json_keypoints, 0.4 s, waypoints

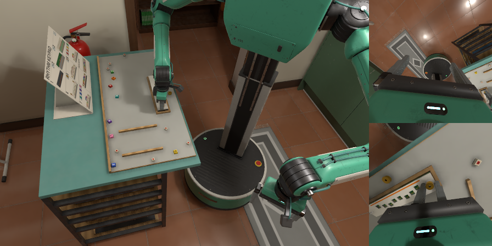R 250 -379 50, 0 -1 -100, 90 43 0, 25. L 630 245 303, 0 1 -100, 0 -100 -1, 110. Base. Camera 1039 115 1063, -57 -26 -78, -48 87 6
{"right": {"points": [248.9, -378.3, 170.0, 229.0, -388.9, 49.9, 270.0, -369.1, 50.0]}, "left": {"points": [630.4, 244.6, 422.9, 630.0, 180.3, 302.5, 630.2, 310.3, 303.2]}, "base": [0.0, 0.0, 0.000]}

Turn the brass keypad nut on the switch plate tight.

{"right": {"points": [248.8, -378.8, 170.2, 235.2, -384.3, 50.2, 263.6, -372.7, 50.3]}, "left": {"points": [630.0, 244.8, 423.0, 629.6, 180.3, 302.8, 629.8, 310.3, 303.3]}}
